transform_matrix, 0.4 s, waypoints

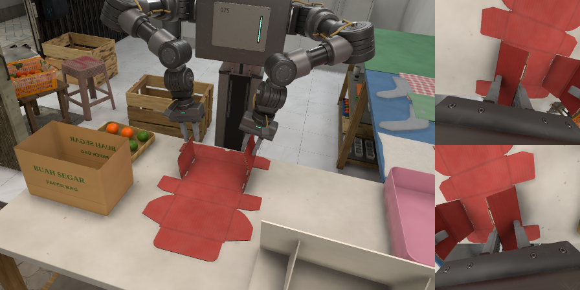R 527 -77 899, 1 21 -98, -6 -98 -21, 28. L 538 120 898, -1 -20 -98, -5 -98 20, 27. Base. Camera 1446 167 1533, -81 -14 -57, -21 98 6
right matrix: 0.998 -0.056 0.009 0.527 -0.057 -0.976 0.210 -0.077 -0.003 -0.210 -0.978 0.899; gripper: 0.028
left matrix: 0.999 -0.050 -0.008 0.538 -0.050 -0.978 -0.202 0.120 0.002 0.202 -0.979 0.898; gripper: 0.027
base: 0.000 0.000 0.000

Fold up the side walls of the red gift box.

right matrix: 0.998 -0.058 0.007 0.527 -0.058 -0.983 0.174 -0.091 -0.003 -0.174 -0.985 0.888; gripper: 0.059
left matrix: 0.998 -0.055 -0.007 0.539 -0.056 -0.985 -0.166 0.135 0.002 0.166 -0.986 0.887; gripper: 0.063
